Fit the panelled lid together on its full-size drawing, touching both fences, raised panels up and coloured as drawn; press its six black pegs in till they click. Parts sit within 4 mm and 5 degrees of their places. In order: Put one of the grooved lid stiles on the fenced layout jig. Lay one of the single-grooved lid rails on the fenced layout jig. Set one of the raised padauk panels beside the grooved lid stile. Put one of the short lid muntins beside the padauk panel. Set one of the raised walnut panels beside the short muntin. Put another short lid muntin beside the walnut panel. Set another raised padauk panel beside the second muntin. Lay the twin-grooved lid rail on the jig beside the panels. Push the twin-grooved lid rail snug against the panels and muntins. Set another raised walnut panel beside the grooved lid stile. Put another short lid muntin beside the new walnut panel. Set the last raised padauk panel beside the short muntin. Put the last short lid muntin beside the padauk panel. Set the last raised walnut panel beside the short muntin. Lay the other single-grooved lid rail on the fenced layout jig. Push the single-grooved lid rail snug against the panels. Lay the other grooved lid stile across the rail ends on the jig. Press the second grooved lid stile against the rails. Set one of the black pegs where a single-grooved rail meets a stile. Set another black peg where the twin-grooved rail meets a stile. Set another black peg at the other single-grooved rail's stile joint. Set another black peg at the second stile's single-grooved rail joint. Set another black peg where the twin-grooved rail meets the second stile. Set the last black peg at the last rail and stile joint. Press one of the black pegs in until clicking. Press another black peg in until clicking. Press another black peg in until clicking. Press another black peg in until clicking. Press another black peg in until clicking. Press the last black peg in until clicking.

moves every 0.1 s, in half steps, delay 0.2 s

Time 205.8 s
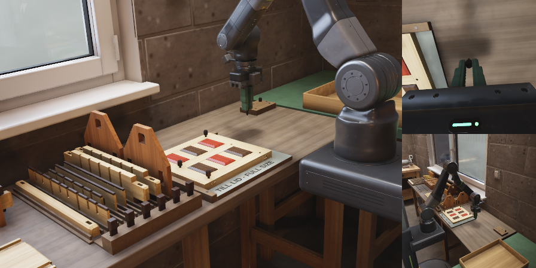C520 R525618617500600500571499571011e548485569

R463498402
R463500402
R465506406
R470514419
R477520437
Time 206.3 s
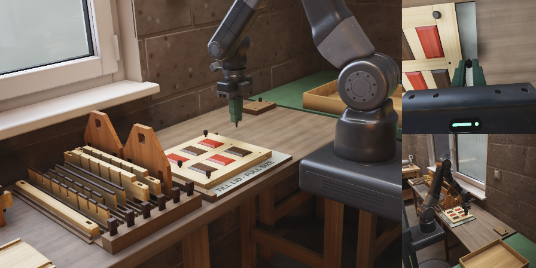C520 R514618591500600501571499571011e543481554

R488514467
R497504490
hold
hold
hold
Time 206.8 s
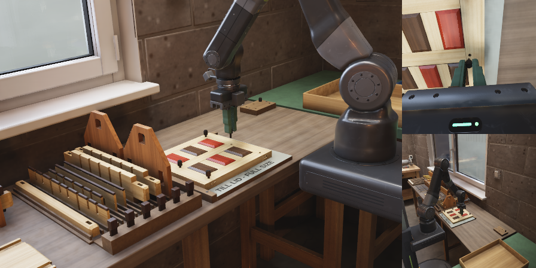C520 R509621580500600500571500571011e538481547

hold
hold
R502500502
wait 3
R504512498
R504524498
R502526500
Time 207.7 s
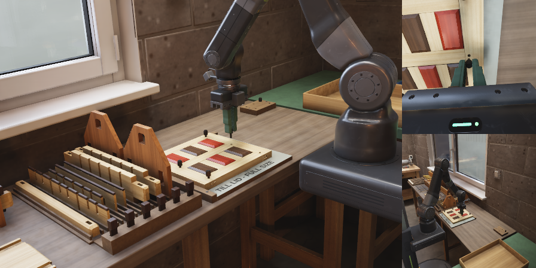C520 R510621580500600500571500571011e538481547

R502520500
R502516498
R502514498
R500508500
hold
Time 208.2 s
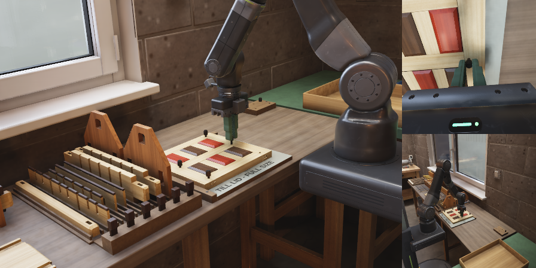C520 R510627580500600500571500571011e533485550

hold
R502502500
R502502500500500500511
hold
hold
hold
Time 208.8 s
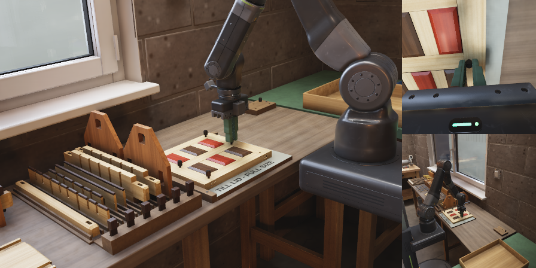C520 R510628580500600500571500571013e533485550

R502494500500500502504
R502472504
R507452516
R517462549
R526486583
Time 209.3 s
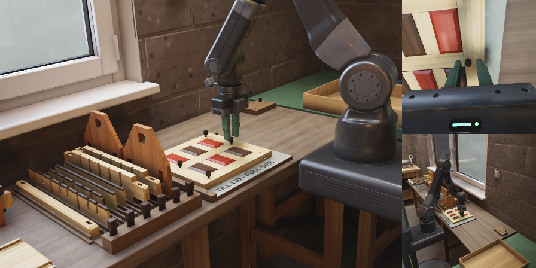C520 R510625581500600500571500571026e534484550

R531500598
R531502600
R531500598
R533500596
R533500596
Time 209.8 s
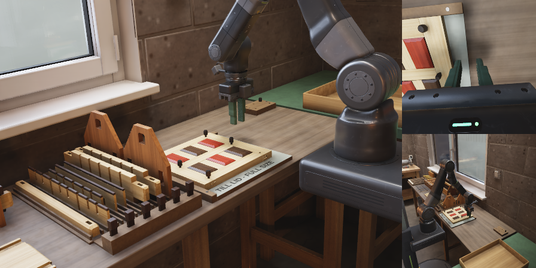C520 R517622604500600499571501571026e541484561

R531500597
R531500597
R531500597
R531500598
R531500598
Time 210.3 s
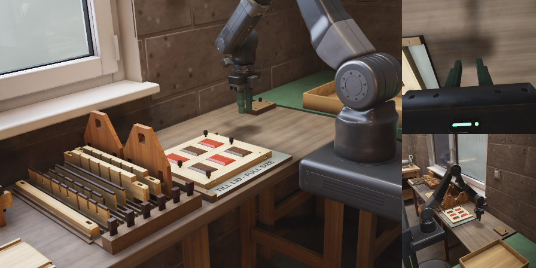C520 R526622631500600499571501571026e546490576

R531500597
R531500597
R529500597
R529500597
R531500595
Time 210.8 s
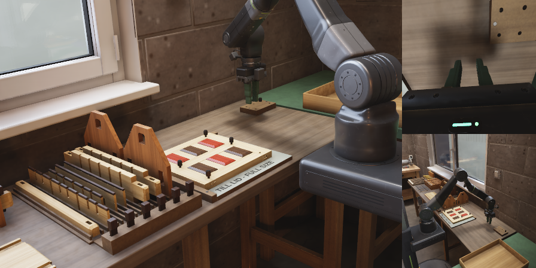C520 R534623658500600499571501571026e550499591

R531500595
R529500597
R529500595
R526500581
R521498563
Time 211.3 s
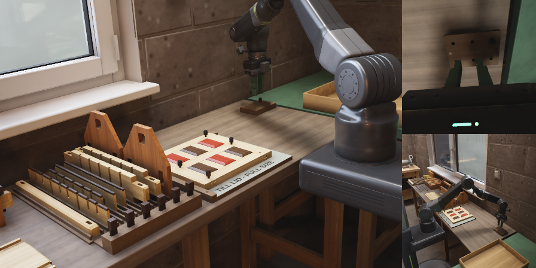C520 R542623685500600499571501571026e555514606

R512498533
hold
hold
hold
R500498498
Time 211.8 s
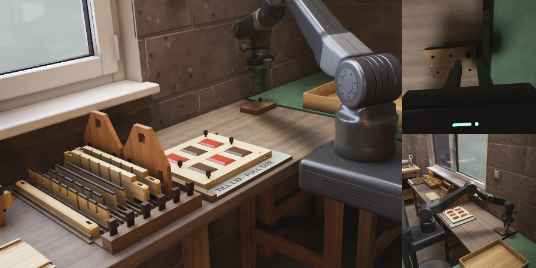C520 R546623696500600500571500571026e557524613

R498498498
hold
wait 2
R500516496
R498536498
R498546498
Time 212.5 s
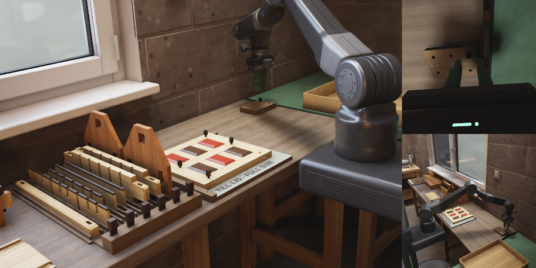C520 R546624696500600500571500571026e557524613

R498538498
R500522496
R500506498502500500500
hold
R500496498500500500474
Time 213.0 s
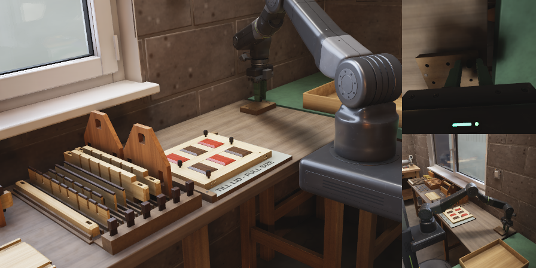C520 R545633696500600500571500571026e556529615

hold
hold
hold
hold
hold
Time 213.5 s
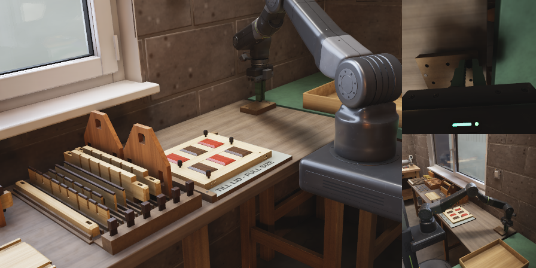C520 R545633696500600500571500571011e556529615

R500464496
R500432492
R496420464
R492436432
R487462409
R486488395
R488498388
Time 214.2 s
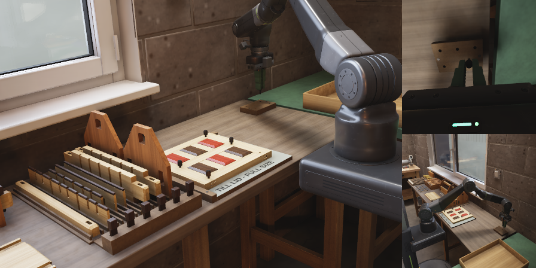C520 R545619689500600500571500571011e557516608

R486498389
R486498389
R486498389
R488498388
R488498388
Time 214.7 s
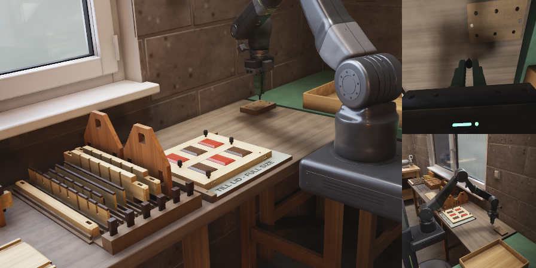C520 R541618660500600500571500571011e555498592

R486498389
R486498389
R486498389
R488498388
R488500388
